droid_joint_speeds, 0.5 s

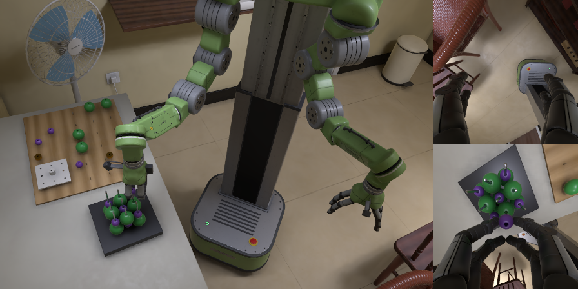R joints 7 1 55 53 125 142 -84, 543 -252 983, 0 0 -100, -93 -38 0, 20, tips 18 -17 147, 18 19 147, -18 8 144, -18 -9 143. L joints 40 -38 79 71 58 -146 108, 334 411 987, 0 0 -100, 0 -100 0, 126, tips 18 74 147, 18 -74 147, -18 -74 147, -18 74 147. Torso joints 810. Base. Camera 1127 162 1993, -65 -19 -74, -37 93 8

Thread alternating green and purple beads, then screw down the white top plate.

[0.00, 0.04, -0.19, 0.05, 0.14, -0.19, 0.13, 0.96, 0.000, 0.000, 0.000, 0.000, 0.000, 0.000, 0.000, 0.000, 0.000, 0.000, 0.000, 0.000, 0.00, 0.00, 0.00, 0.00, 0.00, 0.00, 0.00, 0.00, 0.000, 0.000, 0.000, 0.000, 0.000, 0.000, 0.000, 0.000, 0.000, 0.000, 0.000, 0.000, 0.000, 0.000, 0.000, 0.000]
